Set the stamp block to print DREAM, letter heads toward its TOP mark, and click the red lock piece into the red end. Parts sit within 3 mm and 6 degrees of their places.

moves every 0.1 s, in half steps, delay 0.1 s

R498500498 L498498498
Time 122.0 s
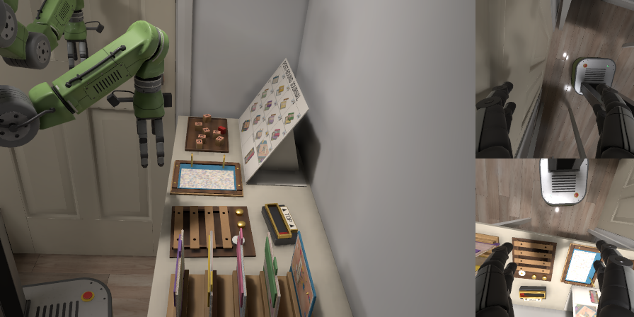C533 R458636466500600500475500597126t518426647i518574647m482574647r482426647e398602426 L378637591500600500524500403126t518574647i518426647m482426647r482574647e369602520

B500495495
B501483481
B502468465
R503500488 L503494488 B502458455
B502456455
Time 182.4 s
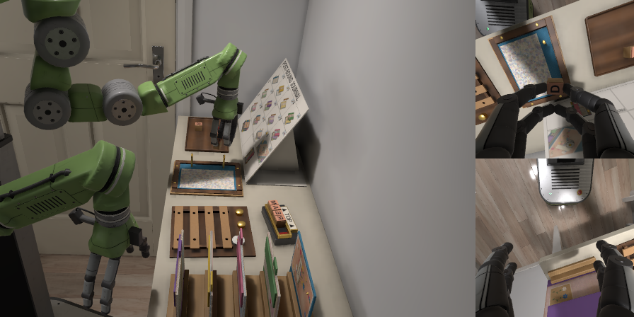C533 R455664387500600500532500595126t518426647i518574647m482574647r482426647e384629386 L507661512499600501537499593021t518518646i518482646m482494642r482507642e438621488

L559498379498548498500
L560500381498548498500
L560498383498548498500
L562498384498548498500e554480461
L562498384498546498500
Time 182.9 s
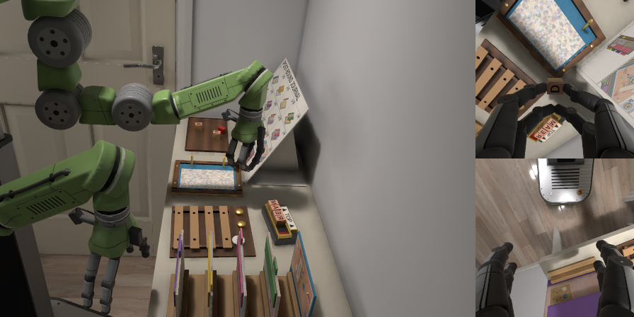C533 R455664387500600500532500595126t518426647i518574647m482574647r482426647e383629386 L521661484500600501569500572021t518518646i518482646m482494642r482507642e447619481

L564498386498546498500
L564500388500548498500
L562506396500546498500
L557518405498540498500
L546528425498532496500
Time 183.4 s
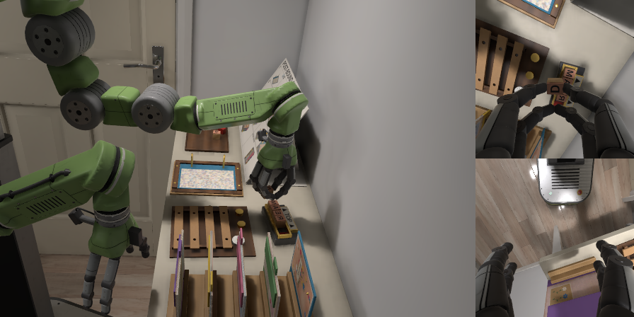C533 R455664387500600500532500595126t518426647i518574647m482574647r482426647e383629386 L539662453499600501594501535021t518518646i518482646m482494642r482507642e466612467

L533532444498524496500
L518530469498514496500
L509522485498508498500
L504512498
hold
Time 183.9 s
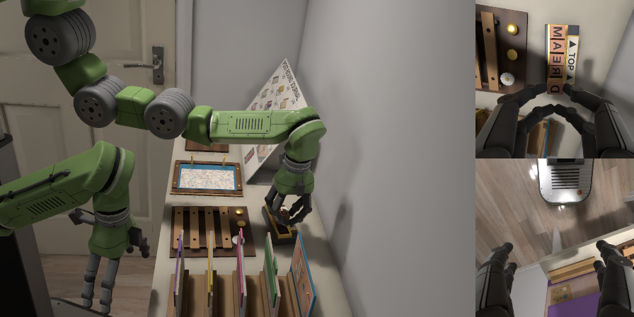C533 R455664387500600500532500595126t518426647i518574647m482574647r482426647e383629386 L545669442500600500598500520021t518518646i518482646m482494642r482507642e471612463

L498500502
hold
hold
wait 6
L498498502
hold
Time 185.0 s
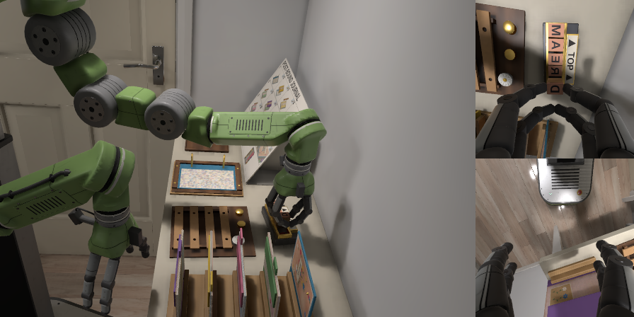C533 R455664387500600500532500595126t518426647i518574647m482574647r482426647e383629386 L545669442500600500598500519021t518518646i518482646m482494642r482507642e471613463

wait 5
L498500500
L498502498
L498504498
L498508500
L498510500
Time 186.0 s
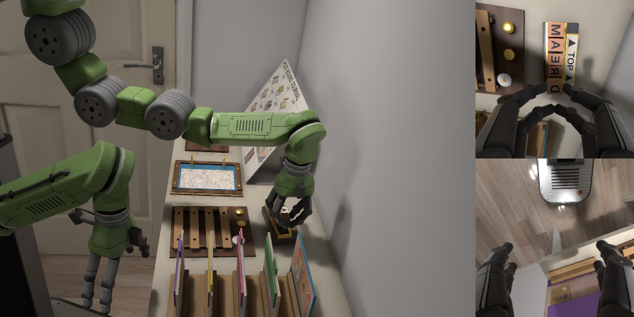C533 R455664387500600500532500595126t518426647i518574647m482574647r482426647e383629386 L545670442500600500598500519021t518518646i518482646m482494642r482507642e471613463

L498510500
L498510500
L498510500
L496510500
L498510500
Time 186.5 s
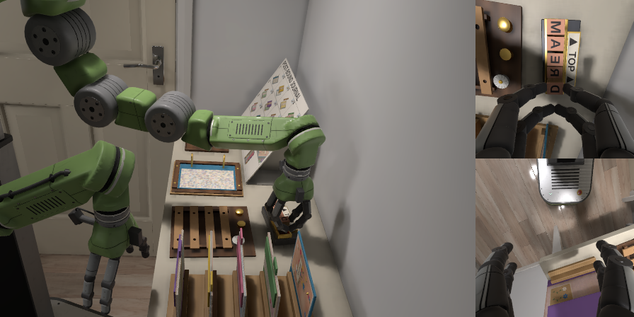C533 R455664387500600500532500595126t518426647i518574647m482574647r482426647e383629386 L546673442500600500598500519021t518518646i518482646m482494642r482507642e471614463

L498512500
L498510500
L496510502
L496506502
L498502500
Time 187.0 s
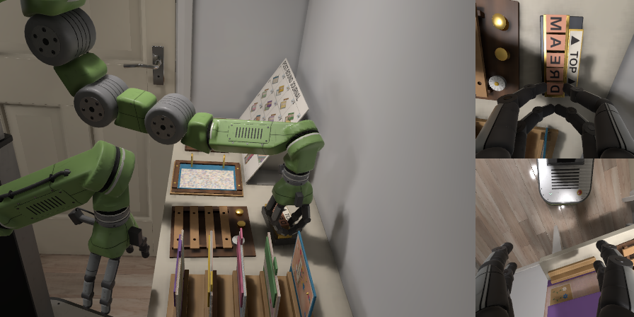C533 R455664387500600500532500595126t518426647i518574647m482574647r482426647e383629386 L545676442500600500598500519021t518518646i518482646m482494642r482507642e471616463

hold
L498498500
Li500515494
Lt500495498i500508498m500502499r500498499
Lt500501500i500500501m500499500r500501500
L498496500i500499500
Lt500502500i500498500m500498500r500502500
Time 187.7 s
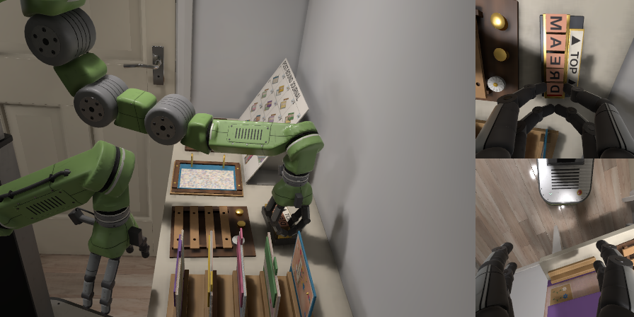C533 R455664387500600500532500595126t518426647i518574647m482574647r482426647e383629386 L545677442500600500598500519022t518519646i518481647m482493642r482507642e471616463

Lt500502500i500498499m500498500r500502500
Lt500503500i500497499m500496500r500504500
L498488500t500509500i500492500m500485503r500515503
L496474500t500510500i500490500m500480503r500519503
L494454504500496500500t500507500m500482503r500518503
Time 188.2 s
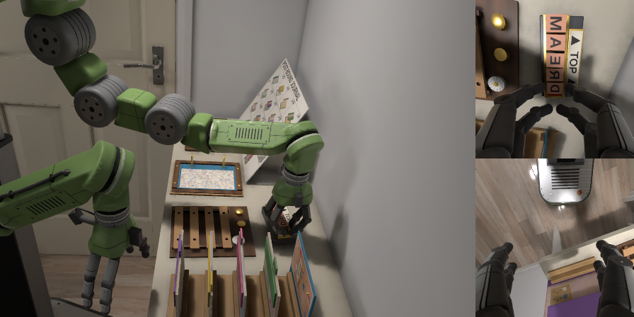C533 R455664387500600500532500595126t518426647i518574647m482574647r482426647e383629386 L546676442500600500598500519031t518524646i518477646m482488643r482512643e471616463

L492438508500492500500
L482434533498474498500m500494501r500506501
L463446564496450498500r500503501
L445466597492428496500
L436482616492416496500
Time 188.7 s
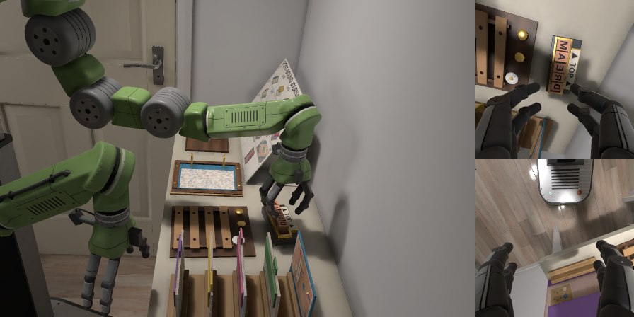C533 R455664387500600500532500595126t518426647i518574647m482574647r482426647e383629386 L542663449502600498593499537046t518531646i518469646m482470646r482530646e467614467

L433494626492408494500
L433498630494406494500
L435500632494406492500
L439500632496406492500
L441500633498404492500
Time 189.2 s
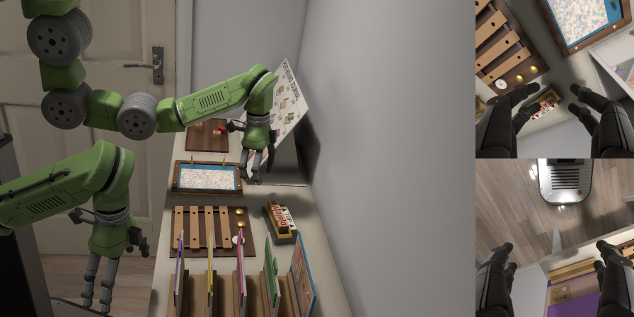C533 R455664387500600500532500595126t518426647i518574647m482574647r482426647e383629386 L525660483513599496532500595046t518531646i518469646m482469646r482531647e444628483

L443500635502404492500
L447500637504406492500
L452500639504408492500
L456500639506414492500
L462498638506426494500
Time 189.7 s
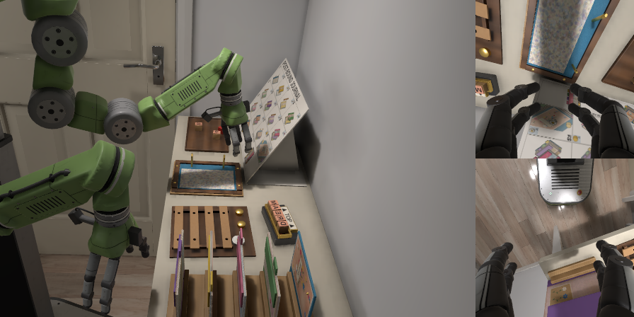C533 R455664387500600500532500595126t518426647i518574647m482574647r482426647e383629386 L513660515519598508460501591046t518531646i518469646m482469646r482531647e436634489

L469498638506444496500
L475498638506462498500
L481504637504478498500
L488510639
L491524635502498500500
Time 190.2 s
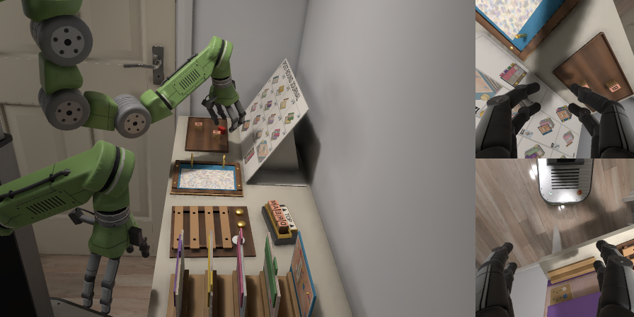C533 R455664387500600500532500595126t518426647i518574647m482574647r482426647e383629386 L507660550517597519424501565046t518531646i518469646m482469646r482531647e439635500

L493538627
L496548604
L496552580
L497546552
L498536528
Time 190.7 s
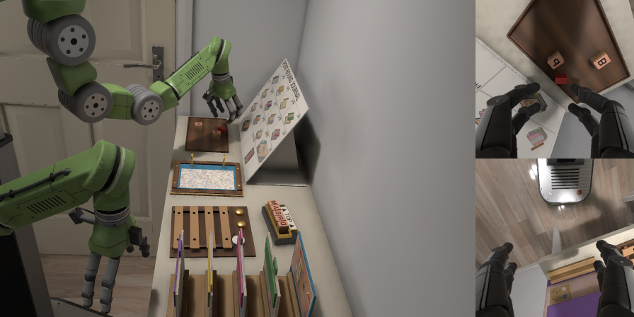C533 R455664387500600500532500595126t518426647i518574647m482574647r482426647e383629386 L506670579516597519423500564046t518531646i518469646m482469646r482531647e444634515

L499520510
L498508502
hold
hold
hold
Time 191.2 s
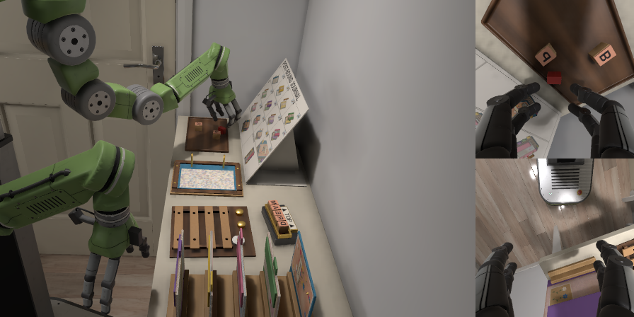C533 R455664387500600500532500595126t518426647i518574647m482574647r482426647e383629386 L505675583517597520424500564046t518531646i518469646m482469646r482531647e443635517

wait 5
L498496498
hold
hold
L498498498
hold
hold
hold
L498516498500498500500t500495500i500505500m500505500r500494500
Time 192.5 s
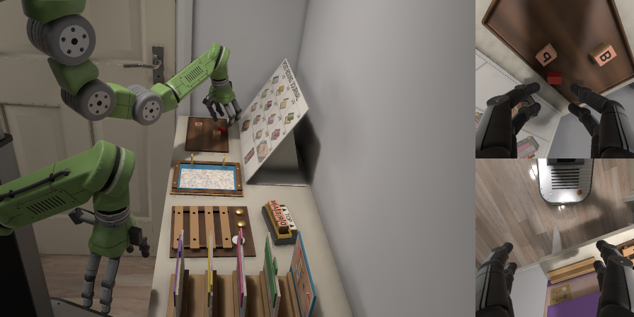C533 R455664387500600500532500595126t518426647i518574647m482574647r482426647e383629386 L506675583517597520424500564046t518531646i518469646m482469646r482531647e443635517

L500534498t500489500i500511500m500511500r500489500
L500532498t500489500i500511500m500512500r500488500
L500516500t500489500i500511500m500512500r500488500
Lt500498499i500504499m500504499r500495498
Lt500492497i500512496m500511496r500488495
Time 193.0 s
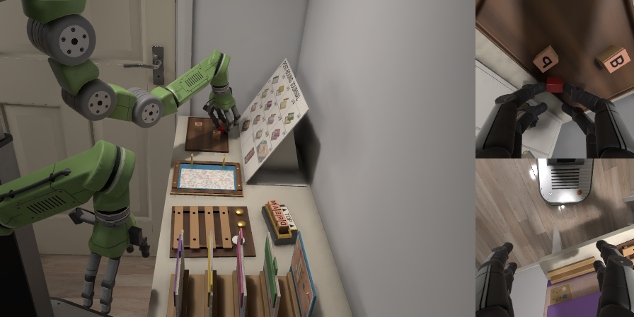C533 R455664387500600500532500595126t518426647i518574647m482574647r482426647e383629386 L506681583516597520423500564023t518519647i518480647m482482646r482517647e443637516

Lt500487495i500520492m500518492r500482492
Lt500483493i500523490m500521491r500479491
Lt500484494m500514494r500486494
Lt500483493i500524490m500511495r500489495
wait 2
L498480498
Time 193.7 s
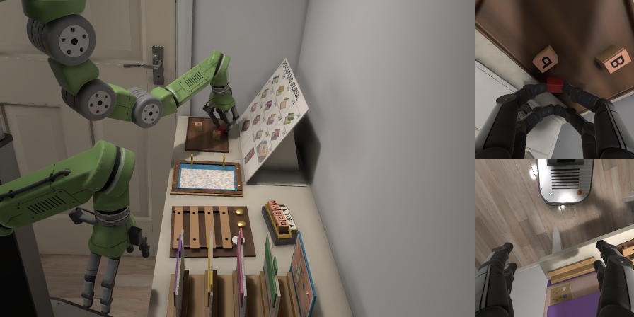C533 R455664387500600500532500595126t518426647i518574647m482574647r482426647e383629386 L506681583516597520423500564020t518517646i518481646m482494642r482505641e443637516

L498462498
L498438496
L497424490500504500500
L498418464500514500500
L500428430500528500500
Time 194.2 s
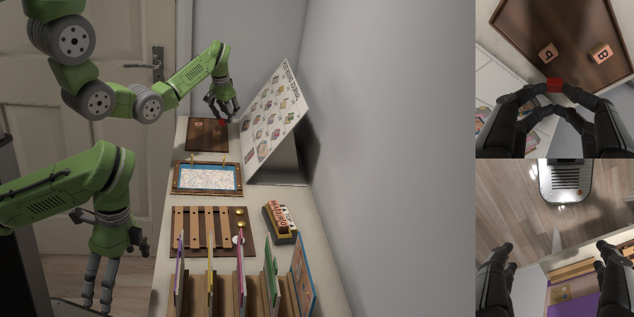C533 R455664387500600500532500595126t518426647i518574647m482574647r482426647e383629386 L506670582517597520424500564020t518517646i518481646m482494642r482505641e444633517

L502452396500542500500
L505476372500552500500
L506492361498558502500
L508498359498560502500
L512500361498560500500
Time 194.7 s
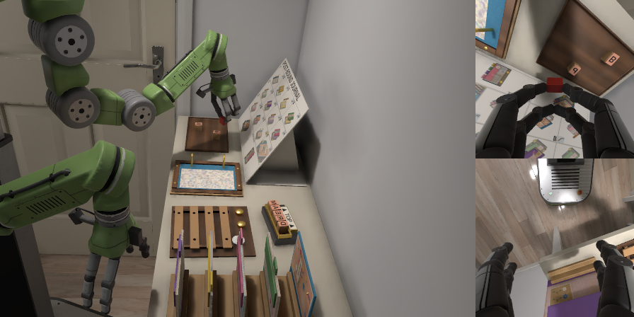C533 R455664387500600500532500595126t518426647i518574647m482574647r482426647e383629386 L507659556523596514452499587020t518517646i518481646m482494642r482505641e439634505

L514502361498560500500
L519500363498560500500
L523500363498558502500
L527500364500558500500
L531502366498560500500
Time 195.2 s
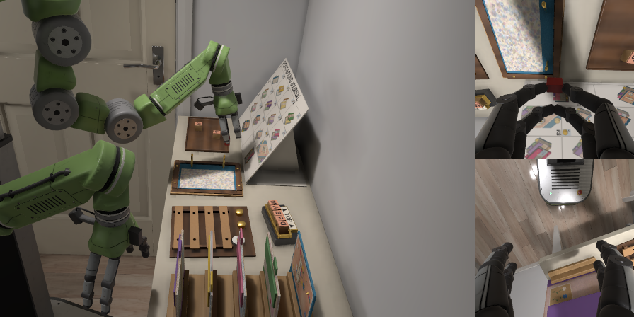C533 R455664387500600500532500595126t518426647i518574647m482574647r482426647e384629386 L512659521526597501501499600020t518517646i518481646m482494642r482505641e434636492

L535500368498560500500
L539498372498558500500
L543500373500558500500
L547500375500558500500
L551500377498560500500
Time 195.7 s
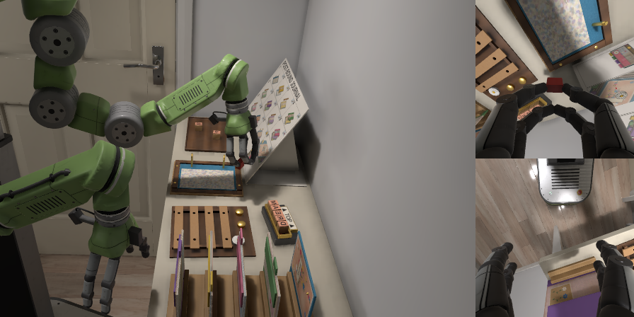C533 R455664387500600500532500595126t518426647i518574647m482574647r482426647e383629386 L521660488522597488550499587020t518517646i518481646m482494642r482505641e440634485

L555498379498560498500
L558498381498558498500
L560500385498556498500
L560510391498554498500
L557522401500550498500
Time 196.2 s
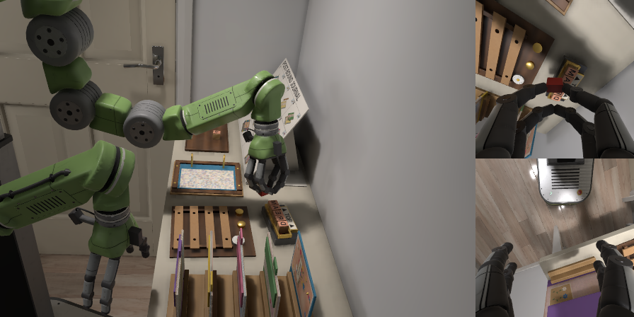C533 R455664387500600500532500595126t518426647i518574647m482574647r482426647e383629386 L536660457513597478586500551020t518517646i518481646m482494642r482505641e456627476

L546532421500540498500
Re502502500 L533534442498530498500e537472474
L518532465498518498500
L509524483
L502516496500502498500
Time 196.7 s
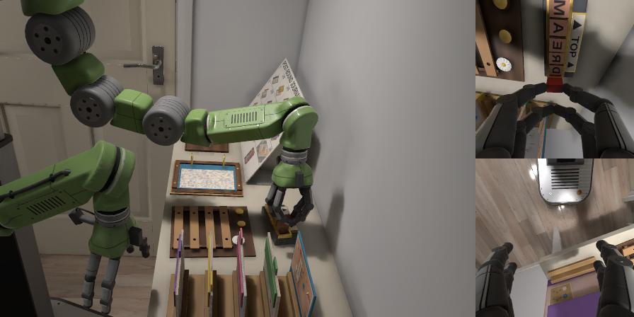C533 R456664387500600500532500595126t518426647i518574647m482574647r482426647e383629386 L546667439505597475598500521020t518517646i518481646m482494642r482505641e468620469

L500502498
hold
hold
hold
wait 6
L496498502500502500500
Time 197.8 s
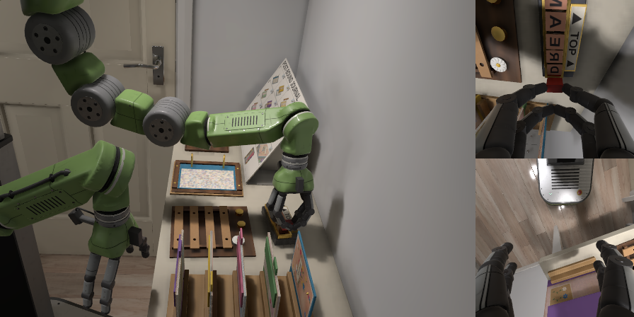C533 R455664387500600500532500595126t518426647i518574647m482574647r482426647e383629386 L547669438505597475598500520020t518517646i518481646m482494642r482505641e468621468

L496500502
L496504502
L496508500
L498510500
L498510500
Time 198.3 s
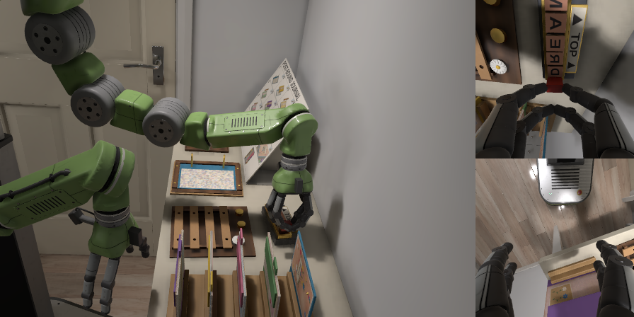C533 R455664387500600500532500595126t518426647i518574647m482574647r482426647e383629386 L546671438505597475598500519020t518517646i518481646m482494642r482505641e468621468

L498510500
L496508504
L496504508
L497502510
L496504508
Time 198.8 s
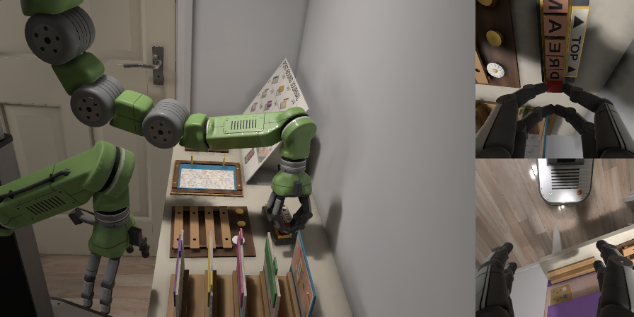C533 R455664387500600500532500595126t518426647i518574647m482574647r482426647e383629386 L546673439505597475598500519020t518517646i518481646m482494642r482505641e468622469

L496508504
L496510502
L498510500
L498510500
L498508500
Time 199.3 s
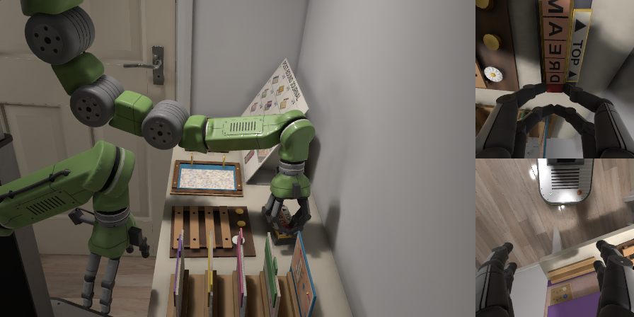C533 R455664387500600500532500595126t518426647i518574647m482574647r482426647e383629386 L546675440505597475598500519020t518517646i518481646m482494642r482505641e467623469

L498506500
hold
L498500500
hold
L498502500t500477490i500532485m500518490r500482490
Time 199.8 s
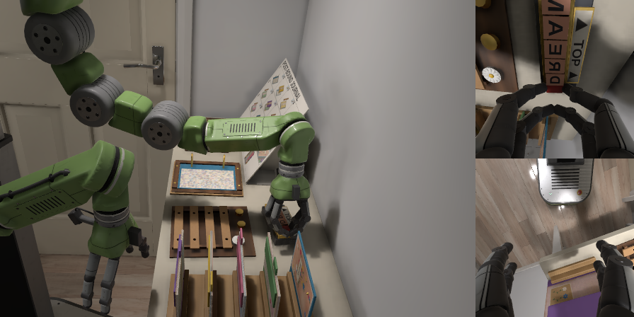C533 R455664387500600500532500595126t518426647i518574647m482574647r482426647e383629386 L546676440505597475598500519020t518517646i518481646m482494642r482505641e467624469

L498504500t500467481i500546470m500532477r500468477
L498508500t500465479i500548467m500534474r500466474
L498514500t500464478i500549466m500535474r500466474
L498520502
L498526502i500548468
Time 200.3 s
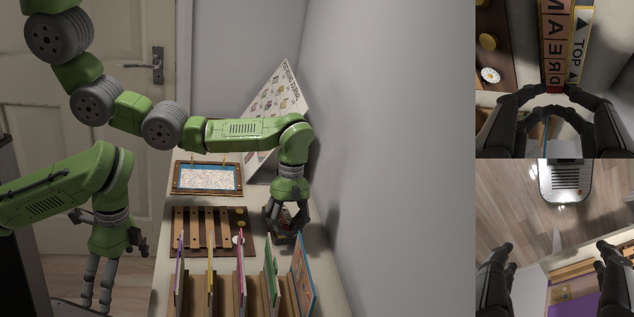C533 R455664387500600500532500595126t518426647i518574647m482574647r482426647e383629386 L546677440505597475598499519019t518517646i518482644m482495641r482504641e467624469

L498532502
L498534502
L498536502
hold
L498532502
L498522502
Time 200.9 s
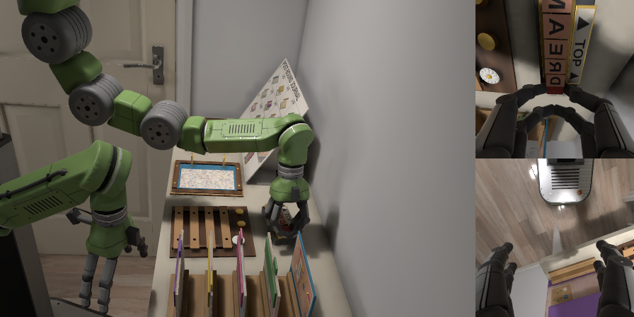C533 R455664387500600500532500595126t518426647i518574647m482574647r482426647e384629386 L546677440506597476598499519018t518517646i518483643m482495641r482504641e468624469

L498512502
L498504502
L498496502
L498492502
L498492502
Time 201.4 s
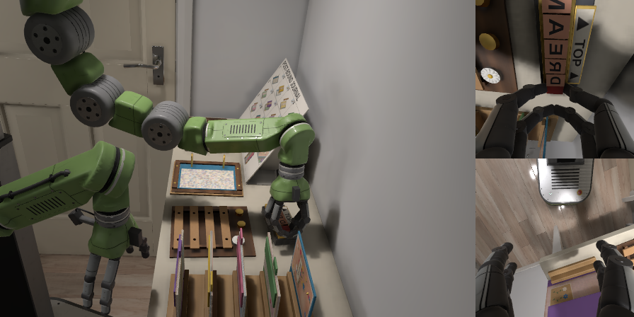C533 R455664387500600500532500595126t518426647i518574647m482574647r482426647e384629386 L546677440505597476598500519019t518517646i518483644m482495641r482504641e468624469

hold
hold
Li500548467
hold
hold
